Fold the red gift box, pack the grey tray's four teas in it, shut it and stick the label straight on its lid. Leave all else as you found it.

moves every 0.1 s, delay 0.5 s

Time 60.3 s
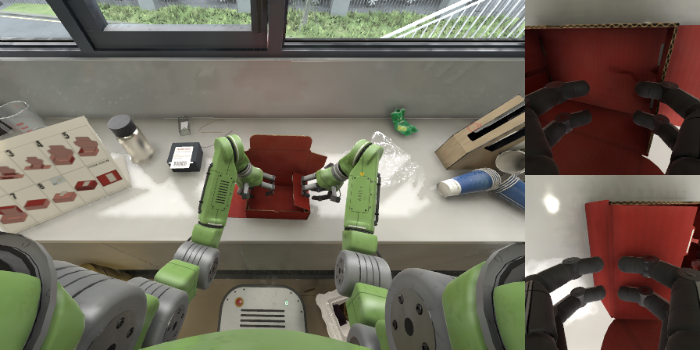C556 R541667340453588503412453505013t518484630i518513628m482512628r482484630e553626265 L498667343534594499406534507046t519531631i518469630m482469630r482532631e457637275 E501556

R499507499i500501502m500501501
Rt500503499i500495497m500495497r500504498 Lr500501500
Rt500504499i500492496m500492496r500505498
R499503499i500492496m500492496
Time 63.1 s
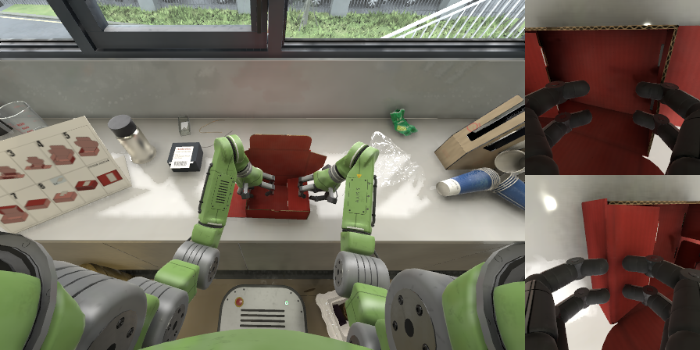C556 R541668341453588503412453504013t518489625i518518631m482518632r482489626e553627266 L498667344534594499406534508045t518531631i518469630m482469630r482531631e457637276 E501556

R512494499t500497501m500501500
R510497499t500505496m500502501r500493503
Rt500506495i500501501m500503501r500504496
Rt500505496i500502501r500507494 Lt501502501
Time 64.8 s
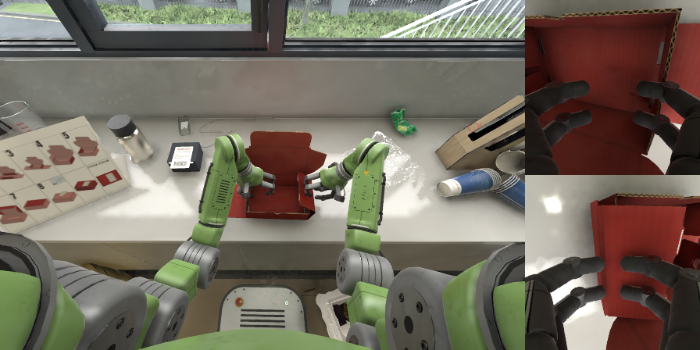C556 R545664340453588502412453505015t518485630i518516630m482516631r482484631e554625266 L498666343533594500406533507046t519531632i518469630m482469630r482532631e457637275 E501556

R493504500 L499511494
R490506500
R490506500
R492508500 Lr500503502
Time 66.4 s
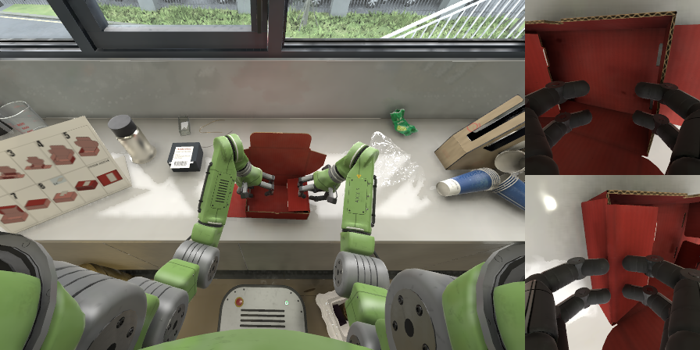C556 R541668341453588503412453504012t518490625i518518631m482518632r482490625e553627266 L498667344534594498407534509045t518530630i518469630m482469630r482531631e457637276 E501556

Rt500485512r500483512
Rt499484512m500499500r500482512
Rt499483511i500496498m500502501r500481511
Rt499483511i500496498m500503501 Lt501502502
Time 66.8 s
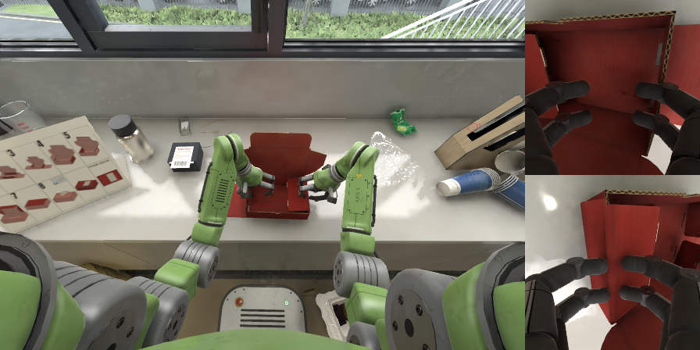C556 R541668341453588503412453504013t519488627i518517631m482514630r482489627e553627266 L498667344534594498407534509045t519530630i518469630m482469630r482532631e457637277 E501556

Rt500482511r500480510 Lr500500501
Rt500498501r500478512
Rt501510493m500501501r500477513
Rt500512492r500476513
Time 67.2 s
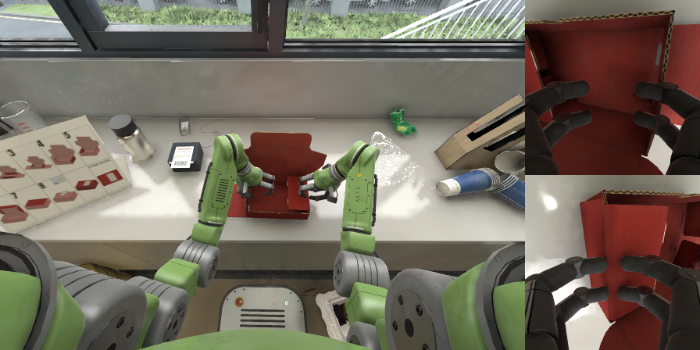C556 R541667342453588503412453505013t518487629i518516631m482513630r482488629e553627267 L498667344534594498407534509045t519530630i518469630m482469630r482532631e457637277 E501556

Rt500508495i500496500r500475513 Lt500503502
R499511499t500499498i500501500m500506501r500469512
R502505499498499501500t500491499i500508500m500513500r500461510
R503499499498499502500t500486500i500516501m500516500r500458505 Lr500501500
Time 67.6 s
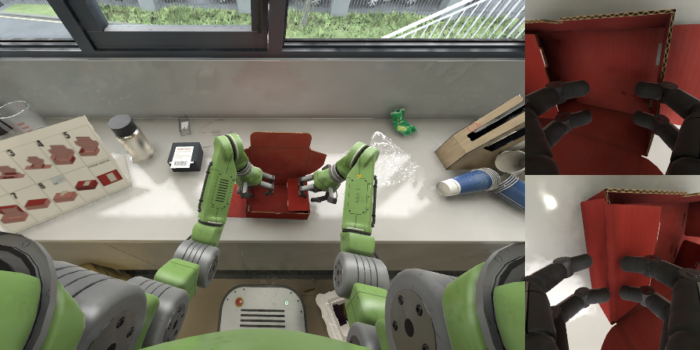C556 R541668341453588504412453504023t518476636i518516630m482515630r482489627e553627266 L498667344534594498407534509044t519529630i518469630m482469630r482531631e457637277 E501556

R502493500500500502500t500489500i500517502m500511500r500497495
R498496499500500502500i500515501r500512494 Lr500503501
R496498499500500502500m500502500r500517496 Lr500504502
R496498499i500501500
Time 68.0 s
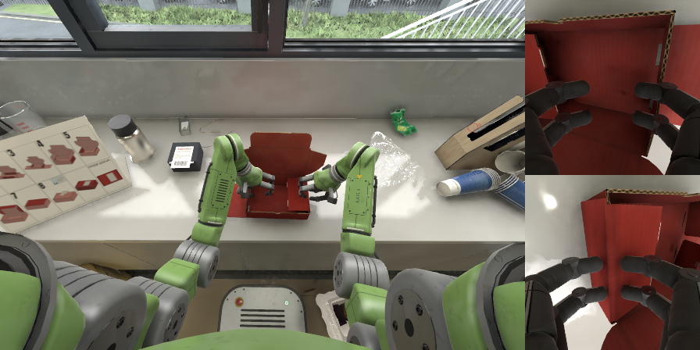C556 R541669340453588503412453505022t518480631i518518629m482520631r482466638e553627265 L498667343534594498407534509044t518529630i518469630m482469630r482530630e457637276 E501556

R497498499500500501500i500496500m500501500r500504499 Lr500504502
R496499499500500502500r500502499
R496499500 Lr500505502
R497499500500500501500
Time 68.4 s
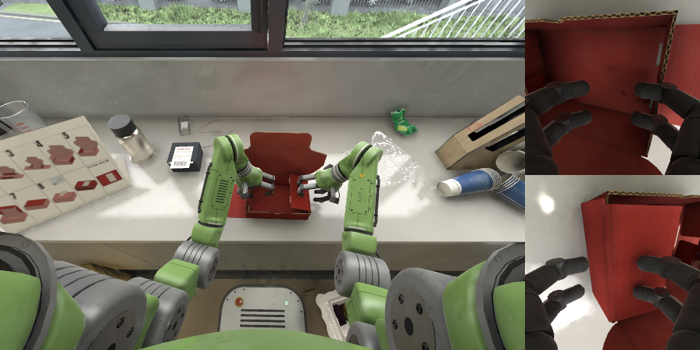C556 R541667340450587503413450505051t518469631i518535630m482531631r482464632e553627265 L498667343534594498406534508044t518529630i518469630m482469630r482529630e457637275 E501556

R497498500500500501500 Lr500505502
R496498500 Lr500504502
R495499500500500501500 Lt500504503r500504503
R495501499
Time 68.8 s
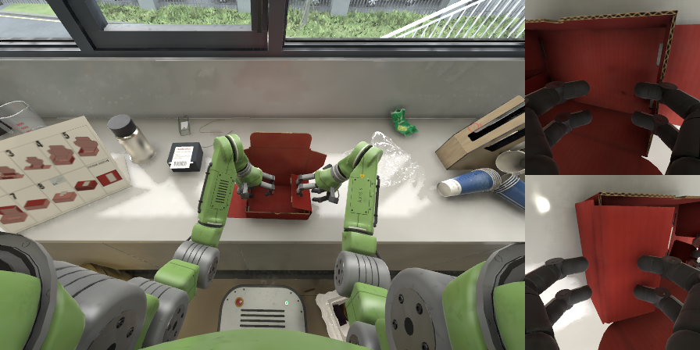C556 R540666340448586503415448505048t518469631i518532631m482531630r482469631e553627265 L498667343534594498406534508044t518529630i518469630m482469630r482530630e457637275 E501556

R496501499t500500501i500498500m500499500r500502500
Rt500502500i500495499m500495499r500505499 L499511494r500503502
Rt500503499i500494498m500494498r500506498
Rt500503498m500494498 Lr500502502
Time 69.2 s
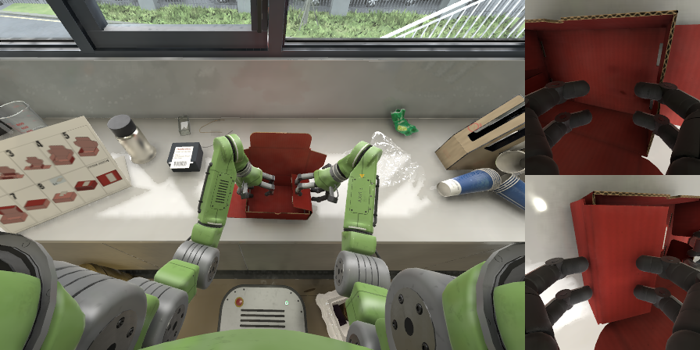C556 R538666340447585503415447505047t518469631i518532630m482531630r482469630e553627265 L498667343534594498406534508044t518529630i518469630m482469630r482531630e457637275 E501556

Rt500501500i500502501m500502501r500499501
Rt500498500i500505502m500505502r500496501
R499500500t500498501m500506502 Lt501504502r500502501
Rt500498500
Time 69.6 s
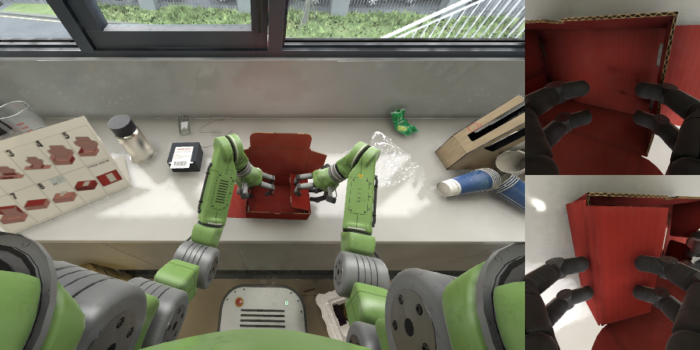C556 R537666340447585503415447505042t518470631i518528630m482528630r482471630e553627265 L498667343534594498406534508044t518530631i518469630m482469630r482532631e457637275 E501556

R500501499t500502500i500499500m500499500r500502500
R502501498i500498500m500497500 Lt501503502r500503501
R504501498i500496500m500496500r500504500
R504501498t500504499i500494498m500494498r500505498
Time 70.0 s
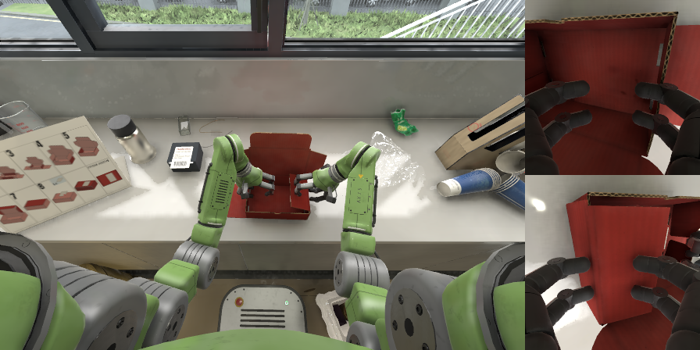C556 R537666340447585503415447505045t518470630i518530630m482530630r482469630e553627265 L498667343534594498406534508045t518530631i518469630m482469630r482531631e457637275 E501556

R503502499t500504499
R502502499t500505499i500495499m500495499r500504499 Lr500503501
R501502500r500503500
R501502499
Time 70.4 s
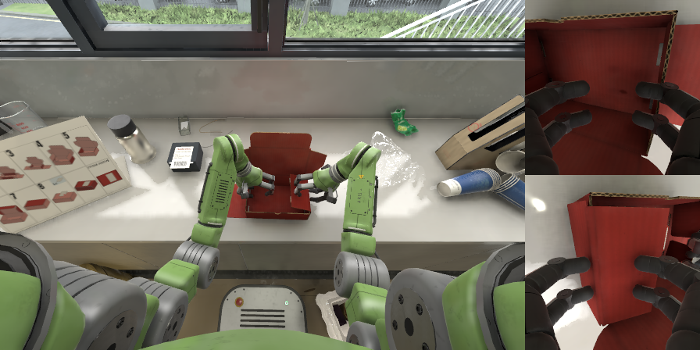C556 R538666340447585503415447504042t518471631i518529630m482529631r482471630e553627265 L498667343534594498406534508045t519530630i518469630m482469630r482531631e457637275 E501556

R502502499t500503500i500497500m500498500r500503500
R502502499m500497500
R502502500t500503500i500497500r500503500
R502502500t500503500i500497500m500497500
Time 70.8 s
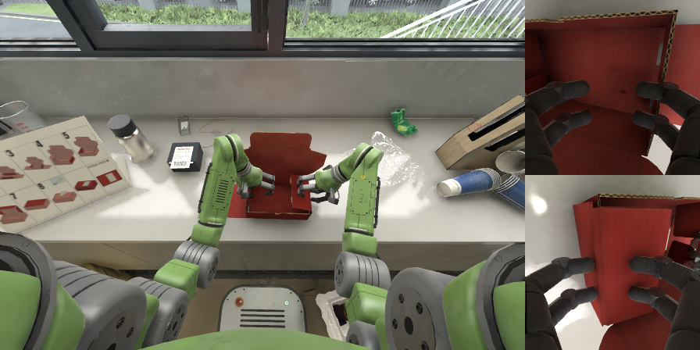C556 R540667340447585503415447505032t518476630i518524629m482524629r482476629e554627265 L498667343534594498406534508045t519530630i518469630m482469630r482531631e457637275 E501556

R502503500500501499500i500497500m500497500r500502500 Lt500502502
R500504499500501497500t500503500i500496500m500497500r500502500
R499505499500500496500m500497500r500503500
R498506499500500496500t500503499i500496499m500497499 Lt500503502
